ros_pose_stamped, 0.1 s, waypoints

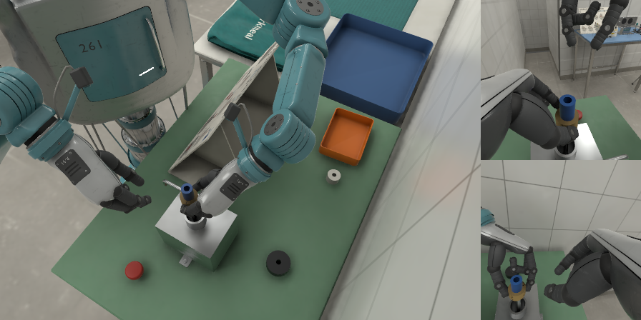R 492 -70 320, 2 47 -88, 100 -3 1, 9, tips 16 29 125, 15 65 126, 6 43 72. L 497 4 226, -51 -40 -76, -62 79 0, 15, tips 16 -26 124, 15 -68 125, 6 -45 63. Base. Camera 798 -51 840, -46 24 -85, 48 88 -1
right_pose: {position: {x: 0.4915, y: -0.0700, z: 0.3203}, orientation: {x: -0.695, y: -0.677, z: -0.176, w: 0.167}}
right_gripper: {position: 0.0094}
right_thumb: {thumb_x: 0.0155, thumb_y: 0.0293, thumb_z: 0.1246}
right_index: {index_x: 0.0153, index_y: 0.0647, index_z: 0.1255}
right_middle: {middle_x: 0.0063, middle_y: 0.0427, middle_z: 0.0719}
left_pose: {position: {x: 0.4970, y: 0.0043, z: 0.2256}, orientation: {x: 0.307, y: -0.888, z: 0.112, w: 0.325}}
left_gripper: {position: 0.0151}
left_thumb: {thumb_x: 0.0158, thumb_y: -0.0265, thumb_z: 0.1242}
left_index: {index_x: 0.0152, index_y: -0.0679, index_z: 0.1255}
left_middle: {middle_x: 0.0062, middle_y: -0.0451, middle_z: 0.0625}
base: {forward: 0.0000, left: 0.0000, turn_left: 0.000}

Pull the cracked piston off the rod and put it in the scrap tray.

right_pose: {position: {x: 0.4910, y: -0.0741, z: 0.3271}, orientation: {x: -0.695, y: -0.677, z: -0.175, w: 0.167}}
right_gripper: {position: 0.0102}
right_thumb: {thumb_x: 0.0158, thumb_y: 0.0288, thumb_z: 0.1246}
right_index: {index_x: 0.0159, index_y: 0.0650, index_z: 0.1254}
right_middle: {middle_x: 0.0063, middle_y: 0.0432, middle_z: 0.0739}
left_pose: {position: {x: 0.4994, y: 0.0120, z: 0.2591}, orientation: {x: 0.309, y: -0.887, z: 0.111, w: 0.326}}
left_gripper: {position: 0.0000}
left_thumb: {thumb_x: 0.0167, thumb_y: -0.0406, thumb_z: 0.1207}
left_index: {index_x: 0.0173, index_y: -0.0530, index_z: 0.1213}
left_middle: {middle_x: 0.0062, middle_y: -0.0444, middle_z: 0.0631}
base: {forward: 0.0005, left: -0.0004, turn_left: 0.000}
